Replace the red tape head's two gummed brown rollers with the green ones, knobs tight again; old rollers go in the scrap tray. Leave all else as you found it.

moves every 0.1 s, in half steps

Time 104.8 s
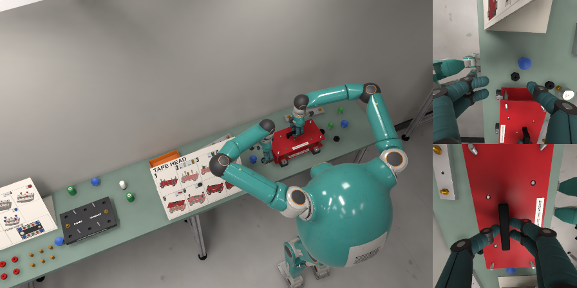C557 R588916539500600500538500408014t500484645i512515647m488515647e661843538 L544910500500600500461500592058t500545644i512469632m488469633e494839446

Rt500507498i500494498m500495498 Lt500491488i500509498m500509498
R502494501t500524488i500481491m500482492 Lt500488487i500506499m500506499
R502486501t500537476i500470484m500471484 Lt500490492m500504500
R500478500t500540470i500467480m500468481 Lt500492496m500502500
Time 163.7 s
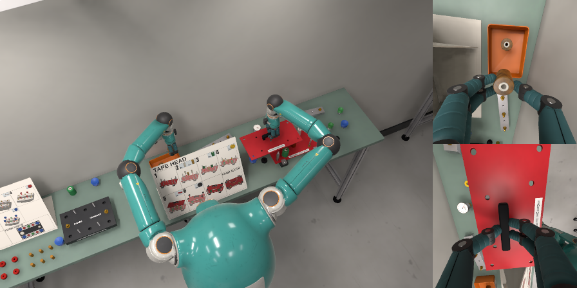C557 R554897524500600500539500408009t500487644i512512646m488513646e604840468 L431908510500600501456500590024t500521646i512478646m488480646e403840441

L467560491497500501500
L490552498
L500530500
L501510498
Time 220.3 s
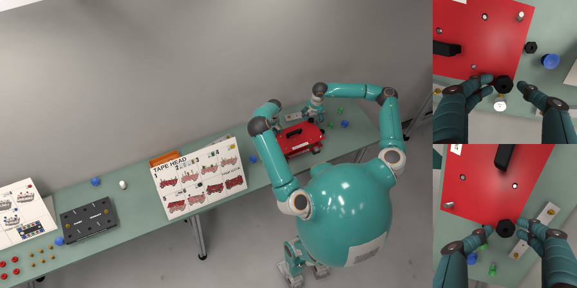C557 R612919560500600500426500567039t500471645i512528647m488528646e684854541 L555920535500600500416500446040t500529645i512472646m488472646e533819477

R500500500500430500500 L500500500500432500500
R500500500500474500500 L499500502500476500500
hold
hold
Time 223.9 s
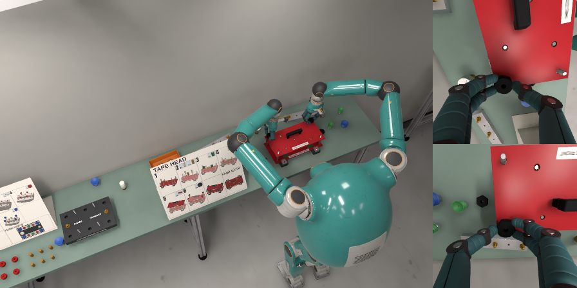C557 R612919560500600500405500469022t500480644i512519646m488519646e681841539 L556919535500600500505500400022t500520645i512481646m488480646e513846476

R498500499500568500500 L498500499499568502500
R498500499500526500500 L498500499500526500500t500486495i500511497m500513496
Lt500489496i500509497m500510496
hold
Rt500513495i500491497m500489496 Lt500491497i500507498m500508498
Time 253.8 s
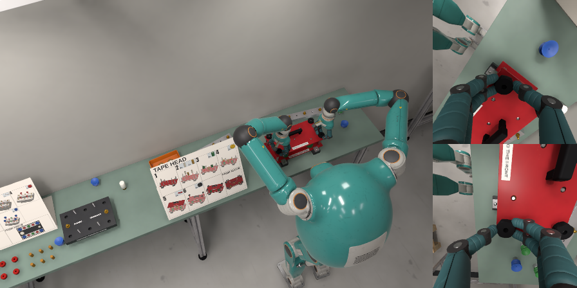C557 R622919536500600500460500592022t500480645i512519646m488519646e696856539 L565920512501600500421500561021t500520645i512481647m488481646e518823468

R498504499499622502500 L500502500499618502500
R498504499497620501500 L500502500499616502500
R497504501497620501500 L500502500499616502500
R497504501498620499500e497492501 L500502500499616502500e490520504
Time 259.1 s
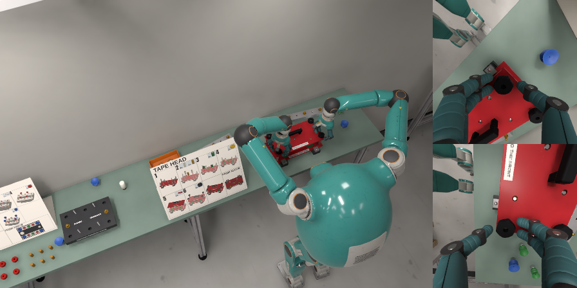C557 R622919536500600500437500578040t500471645i512528646m488528647e697857539 L565920512500600500404500528040t500529645i512472647m488472647e520820468

R502500501500382500500 L501498498503384499500
R502502501501390498500 L501500498501390498500
R499500502501430498500e497498501 L498500499500430500500
R499500502500474500500
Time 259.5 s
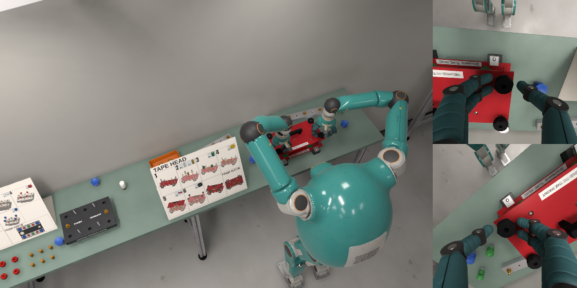C557 R622919536500600500401500516040t500471645i512528646m488528647e697858539 L565920511500600500410500457040t500529645i512472647m488472647e525815468

L500500500
R500500500
hold
hold
R501498498500502500500t500508500i500492500m500492500 Lt500492500i500509500m500509500
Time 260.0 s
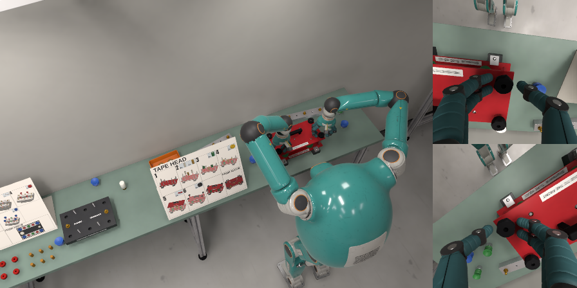C557 R622919536500600500401500514040t500471645i512528646m488528647e697858539 L565920511500600500410500456040t500529645i512472647m488472647e525815468

R501498498500504500500t500511500i500489500m500488500 L502500501500502500500t500488500i500513500m500513500
R500498500500506500500t500511500i500489500m500488500 L502498501500506500500t500488500i500513500m500513500
R500500500500510500500t500502500i500498500m500498500 L502498501500510500500t500495499i500505499m500505499
R500500500500518500500t500507497i500495498m500494497 L500500500500518500500t500489495i500508496m500507496
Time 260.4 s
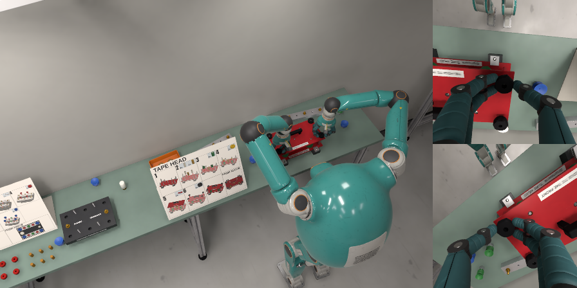C557 R622918536500600500402500519025t500478646i512520647m488521647e697858539 L565919512500600500409500460024t500522646i512480648m488481648e525815468

R500500500500530500500t500515494i500490496m500489495 L500500500500530500500t500482492i500514494m500513494
R500500500500562500500t500518492i500487495m500486494 L500500500498562499500t500481491i500514494
R499500497500596500500t500519492i500486495m500485495 L499498502498596499500t500481492i500516494m500515495
R498500499498612499500e498490499 L501498503499612502500
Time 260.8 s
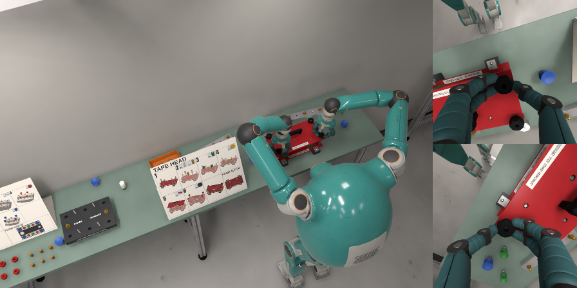C557 R622918536500600500414500551022t500480645i512520646m488520646e697858539 L565920512500600500400500493022t500520645i512481647m488481646e521819468

R498498499497616501500t500518493 L501498503499616502500
R498498499499616502500 L501498503499616502500
R498500499500616500500 L501500503497616501500e484520502
R498500499500616500500 L502500501497616501500
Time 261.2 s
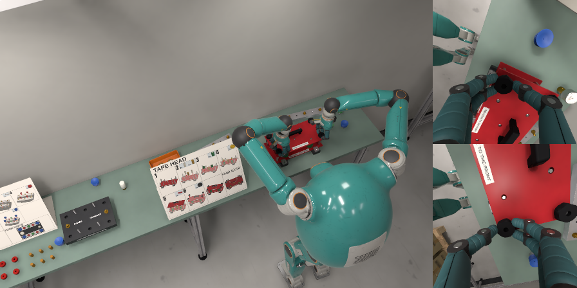C557 R622918535500600500481500598022t500480645i512519646m488520646e696856539 L565920512500600500429500571022t500520645i512481647m488481646e517824468

R498500499498616499500e498490499 L502498501499616502500
R498498499497616501500 L502498501499616502500
R497500501499618502500 L502500501499616502500
R499500502500618500500 L502500501497616501500
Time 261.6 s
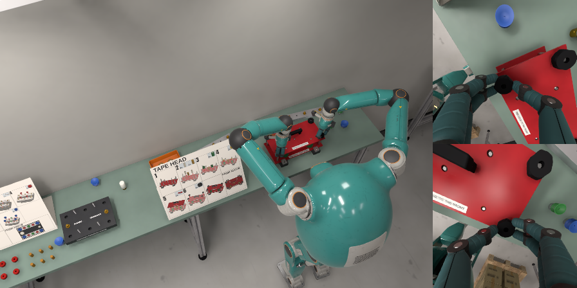C557 R622919536500600500563500578022t500480645i512519646m488520646e696855539 L566920512500600500507500600022t500520645i512481647m488481646e514829469

R499500502498616499500 L502500501497616501500e487514499
R499500502497616501500e500488500 L502500501500616500500
R500498500499616502500 L502498501500616500500
R500500500500616500500 L500498500499616502500
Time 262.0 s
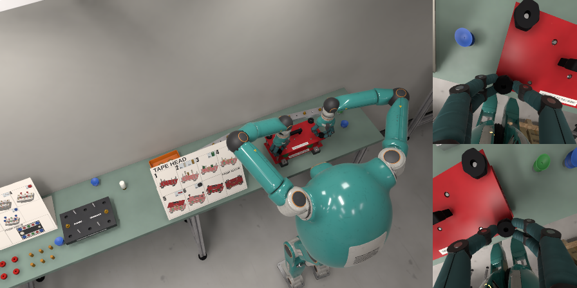C557 R621919536500600500600500492022t500480645i512519646m488520646e696853539 L566920512500600500586500550022t500520645i512481647m488481647e511833469

R500500500498616499500 L500500500499616502500e494514500
R500500500497616501500 L500500500499616502500
R502500501499616502500 L500498500497616501500
R502500501500616500500 L500500500497616501500e493514501
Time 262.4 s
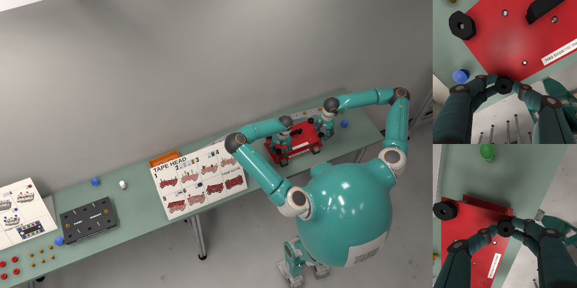C557 R622919536499600500559500419022t500480645i512519646m488519646e696852538 L566920511500600500595500467022t500520645i512481647m488481647e509837469

R500500500498616499500 L500500500499616502500
R500500500498616499500e498490499 L500498500499618502500
R503500499500616500500 L500500500497616501500
R501500498500616500500 L499500502497616501500
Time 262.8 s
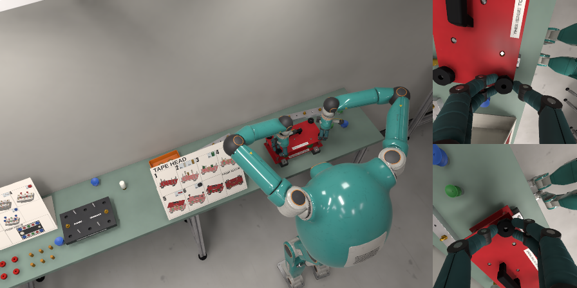C557 R622919536500600500488500401022t500480645i512519646m488519646e696850538 L566920511500600500546500411022t500520645i512481647m488481647e508840469

R501500498499616502500e501490498 L499500502500616500500e494510498
R501500498499616502500 L499500502500616500500
R501500498500608500500 L499498502499608502500
R500500500498568499500 L500500500497570501500
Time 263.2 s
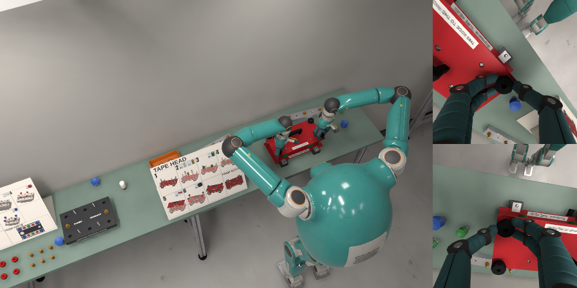C557 R622919536500600500417500444022t500480645i512519646m488519646e696849538 L565920511500600500464500407022t500520645i512481647m488481647e507843469

R500500500500526500500 L502500501
L502498501500504500500
hold
Rt500514495i500490497m500490497 Lt500486495i500511496m500511496
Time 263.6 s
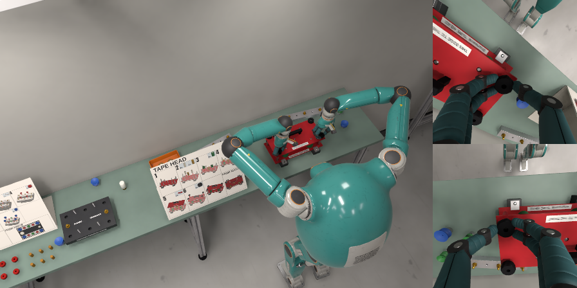C557 R622919536500600500408500462022t500480645i512519646m488519646e696849538 L565920511500600500445500416022t500520645i512481647m488481647e506843469

Rt500505498i500496499m500496499 L502500501500498500500t500495499i500504499m500504499
R500500500500496500500t500499500i500501500m500501500 L502500501500496500500t500501500i500499500m500499500
R500500500500492500500t500498500i500502500m500502500 L500500500500492500500t500502500i500498500m500498500
R500500500500480500500t500497500i500503500m500503500 L500500500500480500500t500502500i500496500m500497500
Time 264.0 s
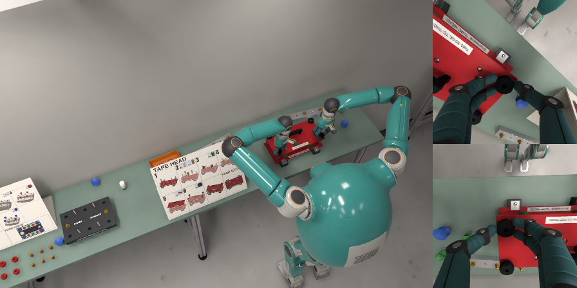C557 R622919536500600500409500459026t500478645i512521646m488521646e696849538 L565920511500600500448500415026t500523646i512480647m488480647e507843469

R500500500500442500500t500496500i500504500m500504500 L501500498501442498500t500503500i500496500m500496500e502488496
R499500502500404500500t500494500i500506500m500506500 L503500499503406499500t500507500i500493500m500493500
R499500502500386500500e500502500 L502500501503388499500t500507500
R499500502501384498500 L502502501501382498500t500504500
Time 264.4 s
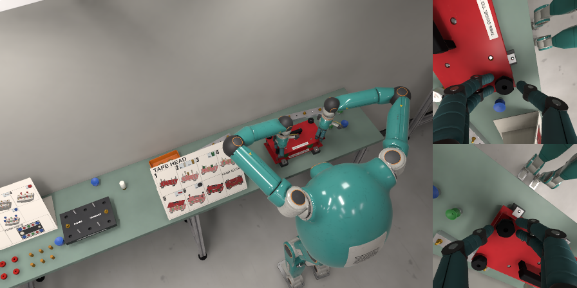C557 R622919536500600500458500409038t500472645i512527646m488527647e696850538 L566920511500600500516500401039t500530646i512473647m488473647e508841469

R497498501502382501500 L500500500501382498500e506484500
R498500499502382501500m500501500 L500500500501382498500t500499500
R498500499502382501500 L502498501503382499500
R498500499503382499500 L501498503503382499500e509480499
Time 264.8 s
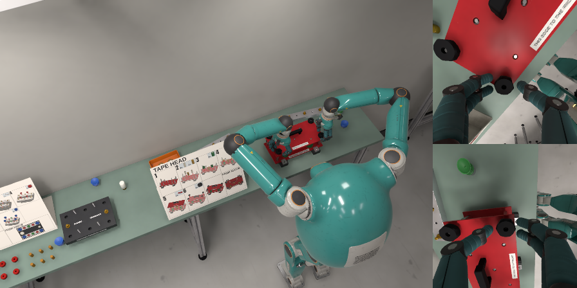C557 R622919536499600500542500409039t500471645i512527646m488528647e696852538 L566920512500600500586500449040t500529646i512472647m488472647e509838469

R498500499501382498500 L500500500501382498500
R499500497501382498500e497504501 L499500502501382498500
R499500497500384500500 L499500502503382499500
R499500497502382501500 L501498503503382499500e511480500
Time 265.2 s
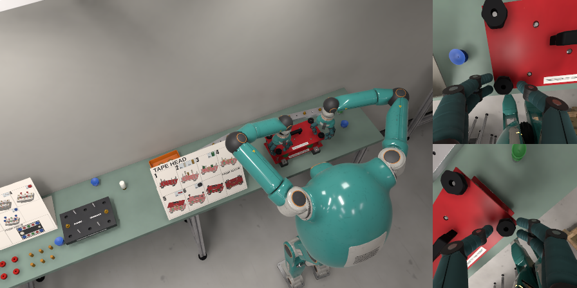C557 R621919536500600500597500474039t500471645i512527646m488528647e696853539 L566920512500600500594500534040t500529646i512472647m488472647e511834469

R501500498502382501500e500504500 L500500500501384498500
R503500499500382500500 L499500502501384498500
R500498500500382500500 L497498501503382499500
R501502498501384498500 L498502499501382498500e513480499
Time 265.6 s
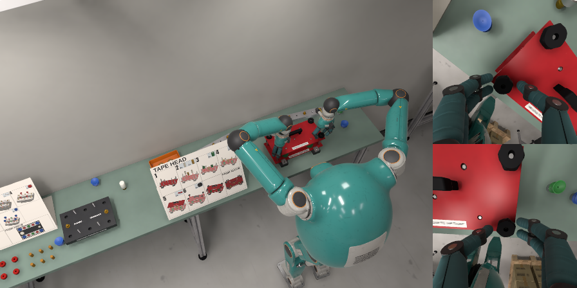C557 R621919536500600500582500558039t500471645i512527646m488528647e696855539 L566920512500600500535499594040t500529646i512472647m488472647e513831469

R501500498502384501500 L498500499501382498500
R503500499502382501500e503500499 L500498500502382501500
R502502501502382501500 L498502499500384500500
R502498501502382501500 L498500499501384498500e516476498
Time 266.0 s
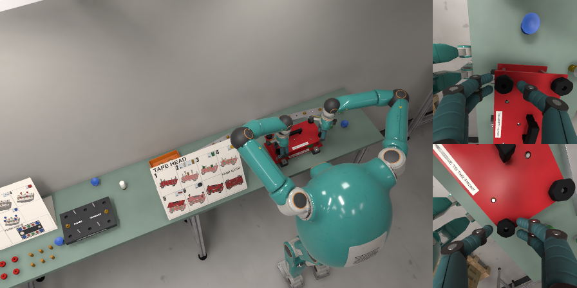C557 R622919535499600500508500600039t500471645i512527646m488528647e696856539 L565920512500600500451500587040t500529646i512472647m488472647e516826469

R502500501501382498500 L498498499503382499500
R502500501501382498500 L501498498503382499500
R502500501500382500500 L501502498501382498500
R501500503502382501500e502500501 L498500499501382498500e525474497
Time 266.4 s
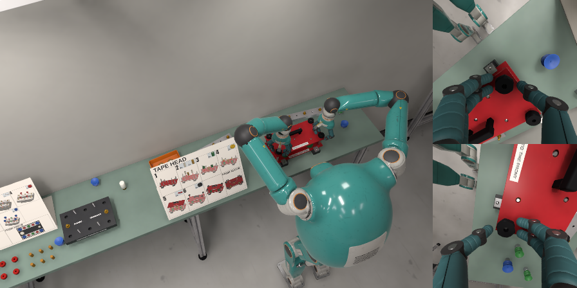C557 R622919536500600500429500570039t500471645i512527646m488528647e697857539 L565920512500600500402500518040t500529646i512472647m488472647e519821468

R501500503502382501500 L500498500503382499500
R500500500501390498500 L501498498503392499500
R500500500501432498500 L501500498500432500500
R500500500500476500500 L500500500500474500500
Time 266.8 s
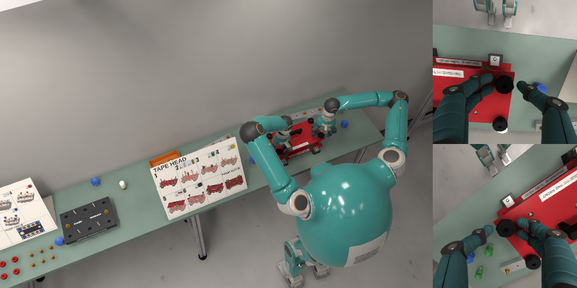C557 R622919536500600500401500516039t500471645i512527646m488528647e697858539 L565920511500600500410500457040t500529646i512472647m488472647e524816468

L500500500
R500500500500500500500
Rt500504500i500497500m500496500 Lt500495500i500505500m500505500
Rt500511500i500489500m500488500 L500500500500502500500t500488500i500512500m500512500
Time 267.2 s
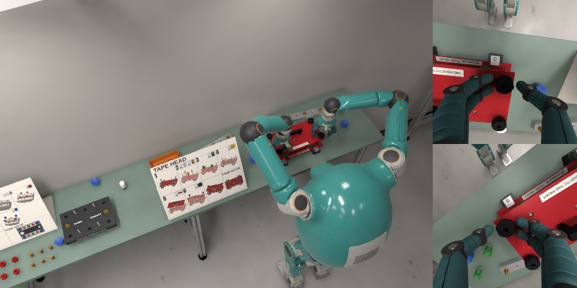C557 R622919536500600500401500514036t500473645i512526646m488526647e697858539 L565920511500600500410500456035t500527646i512474647m488474647e525815468

R499500502500504500500t500511500i500489500m500488500 L500500500500504500500t500488500i500512500m500512500
R500500500500506500500t500502500i500499500m500499500 L500500500500506500500t500497499i500503499m500503499
R500500500500510500500t500505498i500497499m500497498 L500500500500510500500t500492496i500505497m500505497
R500500500500518500500t500513495i500492497m500491496 L499500502500518500500t500484493i500510495m500511495
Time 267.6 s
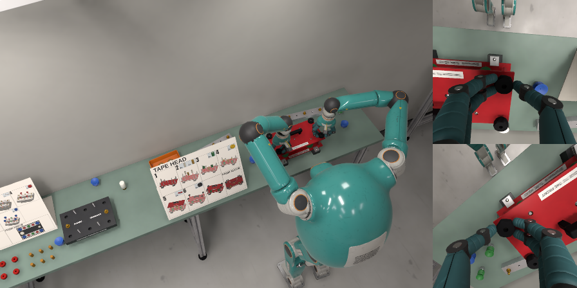C557 R622919536500600500402500518026t500478645i512521646m488521647e697858539 L565920511500600500409500460025t500522645i512480646m488480647e524816468

R500500500500530500500t500519492i500486495m500485495 L499498502500530500500t500481492i500513495m500514495
R500498500500562500500 L499498502498562499500
R498498499499596502500t500518493i500486496m500486496e501490498 L501498503497596501500t500482493i500514496
R498500499499612502500 L501498503499612502500
